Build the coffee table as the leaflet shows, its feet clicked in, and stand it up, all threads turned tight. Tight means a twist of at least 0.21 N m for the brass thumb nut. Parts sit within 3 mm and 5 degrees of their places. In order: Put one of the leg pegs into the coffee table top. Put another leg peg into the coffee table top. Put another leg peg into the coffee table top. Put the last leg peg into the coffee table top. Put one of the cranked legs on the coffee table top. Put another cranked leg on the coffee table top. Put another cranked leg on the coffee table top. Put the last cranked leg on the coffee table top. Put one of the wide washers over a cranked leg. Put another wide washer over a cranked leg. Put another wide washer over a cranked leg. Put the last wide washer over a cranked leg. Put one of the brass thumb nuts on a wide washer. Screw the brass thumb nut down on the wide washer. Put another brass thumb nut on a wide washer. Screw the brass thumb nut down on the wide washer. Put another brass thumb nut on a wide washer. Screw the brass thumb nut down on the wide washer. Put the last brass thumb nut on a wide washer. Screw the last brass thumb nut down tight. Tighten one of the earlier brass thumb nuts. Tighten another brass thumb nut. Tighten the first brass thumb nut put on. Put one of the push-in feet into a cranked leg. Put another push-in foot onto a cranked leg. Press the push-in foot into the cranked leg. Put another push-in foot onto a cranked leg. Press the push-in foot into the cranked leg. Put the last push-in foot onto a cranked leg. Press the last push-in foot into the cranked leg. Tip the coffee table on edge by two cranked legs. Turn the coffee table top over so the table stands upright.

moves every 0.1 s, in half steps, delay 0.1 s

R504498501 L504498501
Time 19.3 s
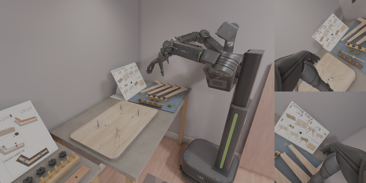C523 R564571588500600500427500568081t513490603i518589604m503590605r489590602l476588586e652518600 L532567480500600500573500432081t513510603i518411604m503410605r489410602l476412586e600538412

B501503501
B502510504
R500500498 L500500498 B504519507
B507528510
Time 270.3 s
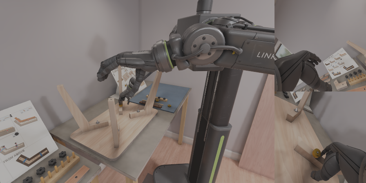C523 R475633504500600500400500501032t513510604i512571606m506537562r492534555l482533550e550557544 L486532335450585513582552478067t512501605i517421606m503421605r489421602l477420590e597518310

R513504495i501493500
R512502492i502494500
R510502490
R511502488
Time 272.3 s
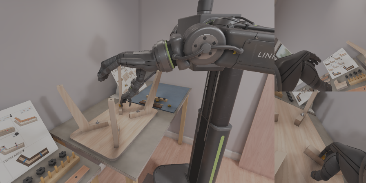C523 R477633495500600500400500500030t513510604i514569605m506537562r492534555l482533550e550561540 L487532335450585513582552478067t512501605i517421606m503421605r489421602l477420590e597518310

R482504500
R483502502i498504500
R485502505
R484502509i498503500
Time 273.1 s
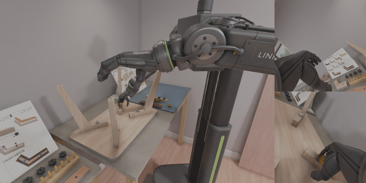C523 R473633496500600500400500500030t513510604i514568606m506537562r492534555l482533550e547561539 L486532334450585513582552478067t512501605i517421606m503421605r489421602l477420590e597518310

hold
hold
Ri498501500
Ri499500500
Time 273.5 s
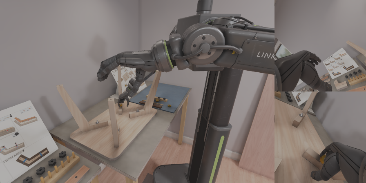C523 R474633496500600499400500500032t513510604i511572605m506537562r492534555l482533550e548561539 L486532335450585513582552478067t512501605i517421606m503421605r489421602l477420590e597518310

Rt500502500i500499500
R495488497t500503500i501496500
R493470496502502500500i501495500
R483450511t500500501i501498500
R482442529500502500500t500505500i501496500
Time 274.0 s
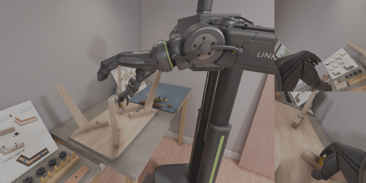C523 R473630496500600500400500500027t513512604i512568605m506537562r492534555l482533550e548560540 L486532335450585513582552478067t512501605i517421606m503421605r489421602l477420590e597518310

R520448549498502500500t500510499i501491499m500500498r500500497l500500498
R572460563496500499500t500501500i500499500m500500501r500499500l500499500
R610480577496500499500t500497500r500500501
R622496588l500500501
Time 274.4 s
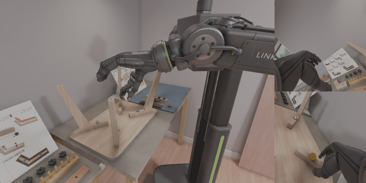C523 R479621505500600499400500501020t513517604i513563605m506537562r492533554l482533549e551552548 L486532335450585513582552478067t512501605i517421606m503421605r489421602l477420590e597518310

R618514597i500501500
R611528602
R607538601500502498500e525390538
R608540597
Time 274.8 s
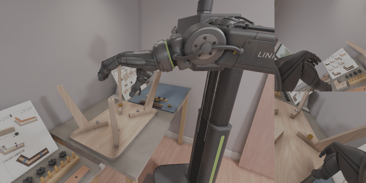C523 R502624524499600498400499502025t513513604i513566605m506537563r492534556l482533550e564530560 L487532335449585513582552478067t512501605i517421606m503421605r489421602l477420590e597518310

R615540592502504498500
R623536586502504498500
R618538577502504498500
R607544564502504498500
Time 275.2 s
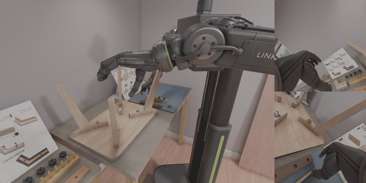C523 R520629539499600499400499504025t513513604i513566605m506537563r492534556l482533550e564521562 L486532335450585513582552478067t512501605i517421606m503421605r489421602l477420590e597518310

R573550540
R539550519
R513536505
R500520498
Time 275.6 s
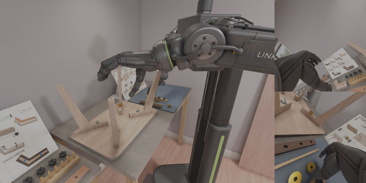C523 R533637546500600499400500505025t513513604i513566605m506537563r492534556l482533550e568523562 L486532335450585513582552478067t512501605i517421606m503421605r489421602l477420590e597518310

hold
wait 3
R497502495
hold
hold
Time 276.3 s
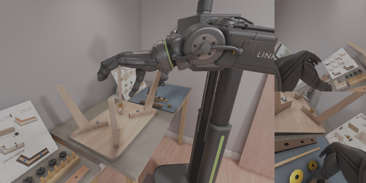C523 R533639546500600500400500505025t513513604i513566605m506537563r492534556l482533550e570525562 L486532335450585513582552478067t512501605i517421606m503421605r489421602l477420590e597518310

R495500495
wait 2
R497502495
hold
R497504495
R497514493
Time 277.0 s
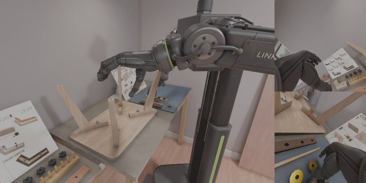C523 R533639546500600500400500505025t513513604i513566605m506537563r492534556l482533550e569525562 L486532335450585513582552478067t512501605i517421606m503421605r489421602l477420590e597518310

R499526494
R499536494
R499540494
R497530493
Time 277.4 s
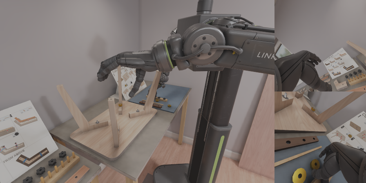C523 R534643546500600500400500505025t513513604i513566605m506537563r492534556l482533550e572528561 L486532335450585513582552478067t512501605i517421606m503421605r489421602l477420590e597518310

hold
hold
hold
Rt500503500i500498500
Rt500505500i500495500
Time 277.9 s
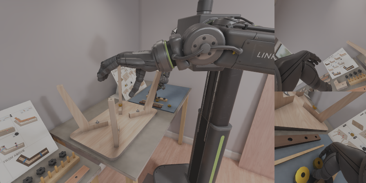C523 R534646546500600500400500505025t513513604i513566605m506537563r492534556l482533550e574532559 L486532335450585513582552478067t512501605i517421606m503421605r489421602l477420590e597518310

Rt500505500
Rt500504500i500495500
Rt500504500i500496500
Rt500504500i500496500
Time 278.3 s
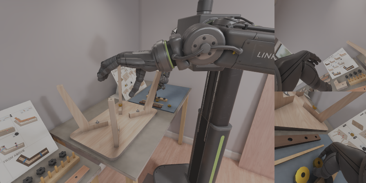C523 R534646546500600500400500505017t513519604i513560605m506537563r492534556l482533550e574532559 L486532335450585513582552478067t512501605i517421606m503421605r489421602l477420590e597518310

Rt500504500i500496500
Rt500501500i500499500
Rt500505499i500495499m500500499r500500499
Rt500510498i501491498m500500497r500500497l500500498
Rt501512497i502488497l501500498
Rm500500497
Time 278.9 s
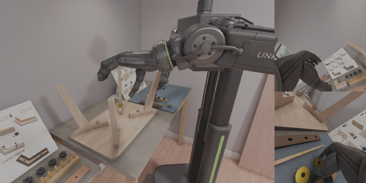C523 R534646546500600500400500505014t513521605i513558605m506537562r492534555l482533550e574532559 L486532335450585513582552478067t512501605i517421606m503421605r489421602l477420590e597518310

Rt501513497i501488497m500500497r500500498l501500498
Rt501512497r500500498
Rm500500497r500500498l500500498
Rr500500498l500500498
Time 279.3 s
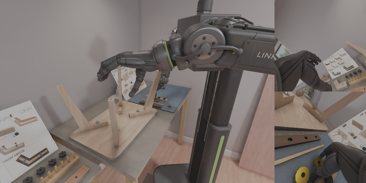C523 R534646546500600500400500505013t513522604i513557605m506537558r492534552l483533547e574532559 L486532335450585513582552478067t512501605i517421606m503421605r489421602l477420590e597518310

hold
R497492497m500500498r500500498l500500498
R497474497
R490456492500498500500
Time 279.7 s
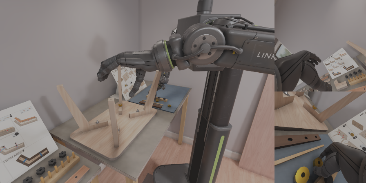C523 R534645546500600500400500505013t513522604i512557605m506537556r492534550l482533545e574532559 L486532335450585513582552478067t512501605i517421606m503421605r489421602l477420590e597518310

R476440478498496500500m500501498r500501498l500501499
R454438459496492501500
R421444430489488504500
R395452410487484505500
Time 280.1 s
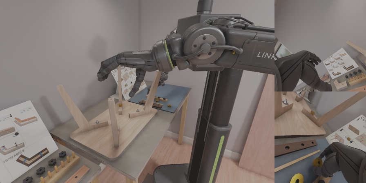C523 R529635542500600498400500502013t513522604i512557605m506538553r492534548l482534543e567522562 L486532335450585513582552478067t512501605i517421606m503421605r489421602l477420590e597518310

R379456396484482507500i502487497r499501499l500501499
R376460393482480506500
R374460391482480506500
R374462391484480507500
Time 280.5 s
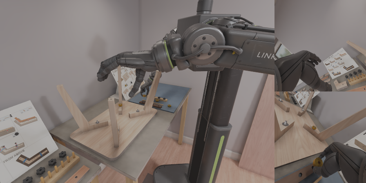C523 R513628528497599490400497493013t513522604i513557605m506538553r491535547l482535543e565524562 L486532335450585513582552478067t512501605i517421606m503421605r489421602l477420590e597518310

R373464389484482507500
R375468389487482505500
R377470388487482505500
R379474386489482504500
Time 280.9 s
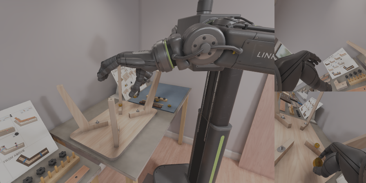C523 R493622510496598481402492482013t513522604i513557606m506538553r491535547l482535542e558533559 L486532335450585513582552478067t512501605i517421606m503421605r489421602l477420590e597518310

R382478384491484504500
R384486383495488503500
R386492381499490504500e410538442
R389500380503494503500e407538429
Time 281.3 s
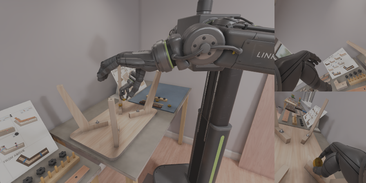C523 R471617487496597475404489473013t513522604i513557606m506538553r491535547l482535542e538545547 L486532335450585513582552478067t512501605i517421606m503421605r489421602l477420590e597518310

R389506378510498500500
R392512374517504498500
R392516372523510497500
R394522377528514494500
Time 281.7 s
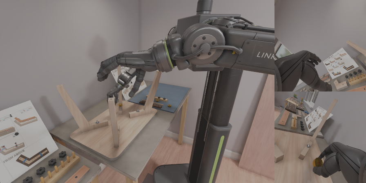C523 R454618469497598479405491471013t513522604i513557606m506538553r491535547l482535542e524551534 L486532335450585513582552478067t512501605i517421606m503421605r489421602l477420590e597518310

R400532386532516493500
R420540407530516494500
R451548440
R475546472510506500500 L499504496
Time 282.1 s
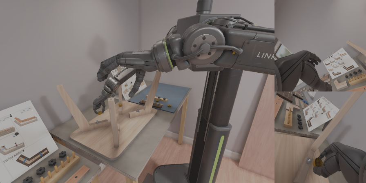C523 R438622450500600496403499477013t513522604i513557606m506538553r491535547l482535542e509555506 L486532334450585513583552478067t512501605i517421606m503421605r489421602l477420590e598518310

R491534494
hold
hold
hold
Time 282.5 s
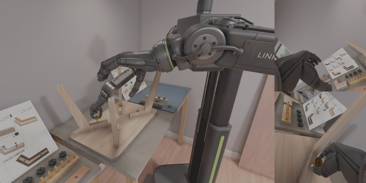C523 R435627447500600500402500479013t513522604i513557606m506538553r491535547l482535542e508557497 L487532335450585513582552478067t512501605i517421606m503421605r489421602l477420590e598518310

hold
hold
R495508497
R493514496
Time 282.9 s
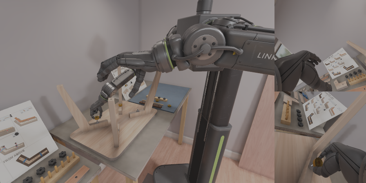C523 R435628447500600500402500480013t513522604i513557606m506538553r491535547l482535542e508557497 L486532334450585513582552478067t512501605i517421606m503421605r489421602l477420590e598518310

R493516494
R493516494
R495514495
R495514497
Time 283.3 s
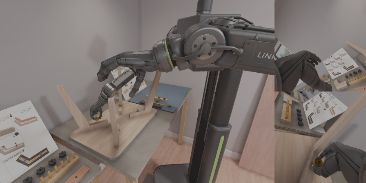C523 R435629447500600500402500480013t513522604i513557606m506538553r491535547l482535542e508557495 L486532334450585513582552478067t512501605i517421606m503421605r489421602l477420590e598518310

R496516499
R496518499
R494520499
R493516496
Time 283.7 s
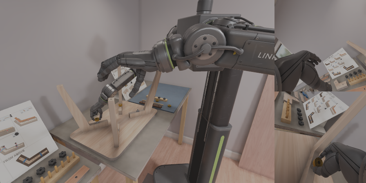C523 R435631447500600500402500480013t513522604i513557606m506538553r491535547l482535542e508558494 L487532334449585513582552478067t512501605i517421606m503421605r489421602l477420590e598518310

R495516497
R495514497
hold
R495510497
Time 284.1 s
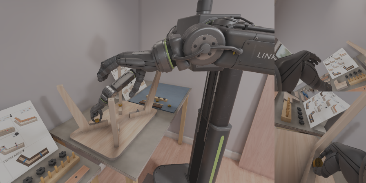C523 R435633447500600500402500480014t512521604i513556605m506538553r491535547l482535542e508558493 L486532335450585513582552478067t512501605i517421606m503421605r489421602l477420590e598518310

hold
hold
R494506499
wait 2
R495506497
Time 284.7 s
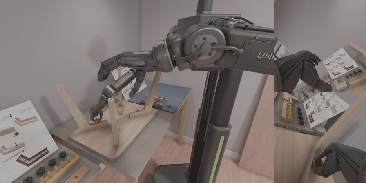C523 R435632447500600500402500480014t512521604i513556605m506538553r491535547l482535542e508558493 L486532335450585513582552478067t512501605i517421606m503421605r489421602l477420590e598518310

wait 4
Rt501510498i502490497r500501500
R495508497t500504499i500496499
R495510495t500499500i500501500r500499500
Rt500499500i500501500r500499500
Rt500498500i500502500
Rt500498500i500502500
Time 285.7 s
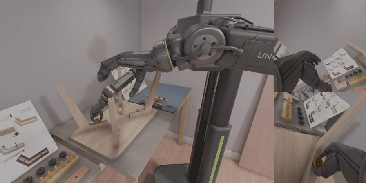C523 R435633447500600500402500480016t512519605i513558605m506538553r491535547l482535542e508558492 L486532334450585513582552478067t512501605i517421606m503421605r489421602l477420590e598518310

Rt500495500i500505500m500500501r500500501l500500501
Rt500491500i500510500m500499504l501498502
Rm500500505r500499505l501498504
Rt501495500m500500505r500499504l500499503
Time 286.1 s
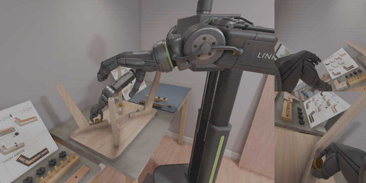C523 R435633447500600500402500480028t512511605i512567606m506537556r491534549l482533544e508558492 L486532334450585513582552478067t512501605i517421606m503421605r489421602l477420590e598518310

Rm499500505r500499506l500500505
Rr500500504
Rm500499503
Rr500500502
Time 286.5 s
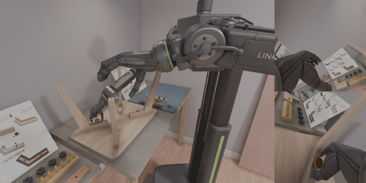C523 R435633447500600500402500480031t513509605i512569605m505537561r492534554l482533549e508558492 L486532334450585513582552478067t512501605i517421606m503421605r489421602l477420590e598518310

Rr500500501
R500506500
R504508501
R504508501
hold
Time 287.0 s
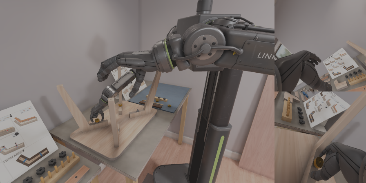C523 R436633447500600500402500480031t513509605i512569605m506536562r492534555l482533549e509558493 L486532334450585513582552478067t512501605i517421606m503421605r489421602l477420590e598518310

hold
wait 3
R496508499
R496510499
hold
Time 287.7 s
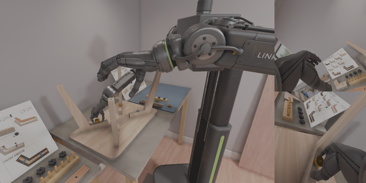C523 R436633447500600500402500480031t513509605i512569605m506536562r492534555l482533549e509559494 L486532334450585513582552478067t512501605i517421606m503421605r489421602l477420590e598518310

hold
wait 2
R498504502
R499504504
R502506509
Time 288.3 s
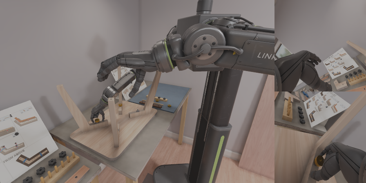C523 R436634448500600500402500480031t513509605i512569605m506536562r492534555l482533549e509559494 L486532334450585513582552478067t512501605i517421606m503421605r489421602l477420590e598518310

R504506509
R504506509
R504504509
R504504509i500498500
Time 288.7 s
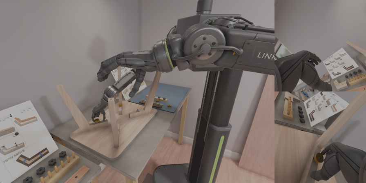C523 R438634449500600500402500480031t513509605i513570605m506536562r492534555l482533549e510559497 L486532335450585513582552478067t512501605i517421606m503421605r489421602l477420590e598518310

R506506511
R506506510i500496500
R507506508i501495500
R507504506
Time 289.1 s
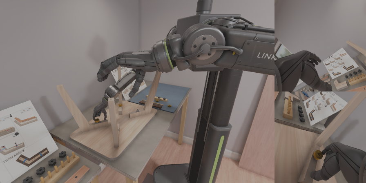C523 R439634452500600500402500480032t513509605i512571605m506536562r492534555l482533549e511560500 L486532335450585513582552478067t512501605i517421606m503421605r489421602l477420590e598518310

R510504502i501495500
R512504501i501494500
R512504501i501493500
R513504497
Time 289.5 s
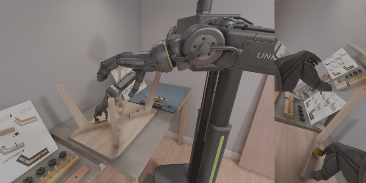C523 R441634453500600500402500480032t513509605i512572605m506536562r492534555l482533549e512560502 L486532335450585513582552478067t512501605i517421606m503421605r489421602l477420590e598518310

R512504492i502493500
R512506490500500498500i502493500
R511506488
R509506486i502496500
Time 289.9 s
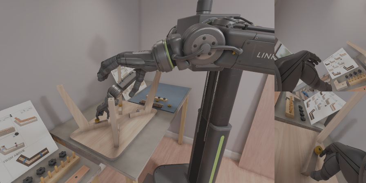C523 R443634453500600500402500480030t513509605i512567605m506536562r492534555l482533549e513561504 L486532335450585513582552478067t512501605i517421606m503421605r489421602l477420590e598518310

R497504497500500500500
R492506500i502500500
Ri502502500
Ri501505500
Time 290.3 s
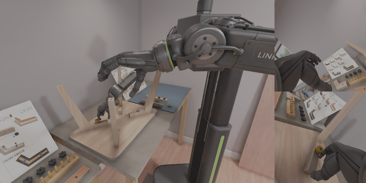C523 R444633453500600500402500481027t513509605i513562605m506536562r492534555l482533549e514561505 L487532334449585513582552478067t512501605i517421606m503421605r489421602l477420590e598518310

Ri500507501 L497504495
R495506497i500508501
Ri500509501
Ri500509500
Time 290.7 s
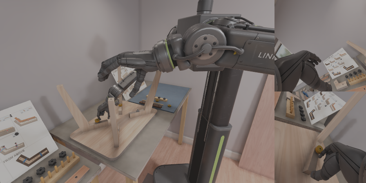C523 R444633453500600500402500481028t513510605i514563605m506536562r492534555l482533549e514561505 L487532334449585513582552478067t512501605i517421606m503421605r489421602l477420590e598518310

R490506500500498498500i499509500
R480506506500496498500i499510499
R470504506
R461504500i500508499
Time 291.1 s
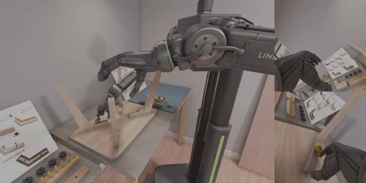C523 R443633454500600500402500480031t513510605i513569605m506536562r492534555l482533549e513560504 L487532334449585513582552478067t512501605i517421606m503421605r489421602l477420590e598518310

R460506487i500503500
R462504477i500496501
R472504467i500494501
R482504461i500495500
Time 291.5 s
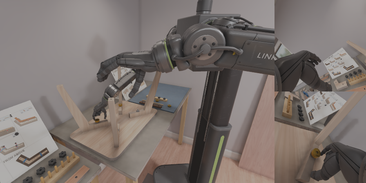C523 R437634452501600500402501479032t513509605i513572605m506536562r492534555l482533549e510559498 L486532334450585513582552478067t512501605i517421606m503421605r489421602l477420590e598518310

R489504467
R492506480
hold
hold
